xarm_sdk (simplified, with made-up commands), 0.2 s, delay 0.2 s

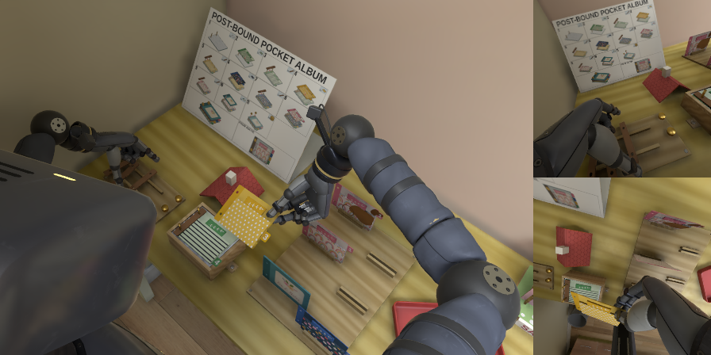R 474 1 176, -70 57 -43, 31 -29 -90, 0, tips 15 42 124, 23 53 125, 6 54 125, -10 43 56, -22 42 51. L 497 372 58, -9 -40 -91, -98 21 0, 67, tips 15 9 124, 15 -102 125, 7 -44 74, -10 -40 66, -21 -39 60. Base. Camera 61 -177 896, 54 26 -80, 45 -89 2
right.set_servo_cartesian([474.4, 0.8, 175.6, -115.3, 1.6, 49.9])
right.set_gripper_position(0)
right.move_thumb(14.9, 41.9, 124.0)
right.move_index(23.4, 52.8, 125.3)
right.move_middle(5.7, 53.7, 124.9)
right.move_ring(-10.1, 42.8, 56.0)
right.move_little(-22.0, 42.1, 50.8)
left.set_servo_cartesian([496.7, 371.8, 57.5, 180.0, -24.2, -102.1])
left.set_gripper_position(594)
left.move_thumb(14.8, 9.1, 123.9)
left.move_index(15.1, -102.2, 124.9)
left.move_middle(6.6, -43.6, 74.5)
left.move_ring(-9.8, -40.2, 65.9)
left.move_little(-21.5, -39.3, 59.8)
base.move(0.0, 0.0, 0.0)

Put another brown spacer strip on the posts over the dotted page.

right.set_servo_cartesian([455.9, 64.9, 136.7, -101.8, 10.4, 49.2])
right.move_thumb(16.1, 54.7, 119.3)
right.move_index(22.0, 46.7, 123.1)
right.move_middle(5.4, 47.9, 122.1)
right.move_ring(-10.2, 43.0, 55.9)
right.move_little(-21.4, 41.6, 51.2)
left.set_servo_cartesian([496.5, 370.9, 57.7, 180.0, -24.0, -102.1])
left.set_gripper_position(595)
left.move_thumb(14.8, 9.3, 124.4)
left.move_index(15.1, -102.4, 124.8)
left.move_middle(6.6, -43.6, 73.7)
left.move_ring(-9.8, -40.3, 65.9)
left.move_little(-21.1, -39.2, 59.5)
base.move(0.1, 0.0, 0.0)
